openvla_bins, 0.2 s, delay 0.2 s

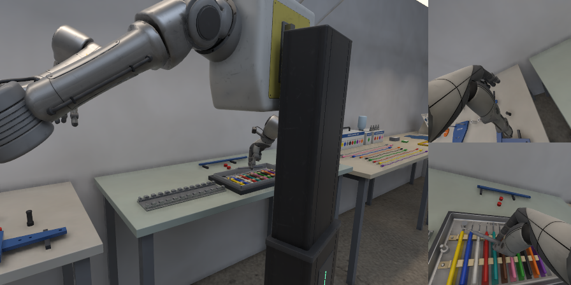R 176 111 1244, -25 97 2, -19 -8 98, 0, tips 17 40 135, 17 62 136, 7 48 72, -10 45 64. L -438 -67 789, -1 98 18, 77 13 -63, 104, tips 9 10 133, 25 -112 135, 6 -113 135, -11 -113 131. Base. Camera 1261, 2 -98 -18

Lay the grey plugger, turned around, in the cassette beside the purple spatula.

150 126 141 127 169 137 0 128 128 128 128 127 128 128 128 128 128 128 128 128 128 128 128 128 128 255 128 128 128 128 128 128 128 128 128 128 128 128 128 128 128
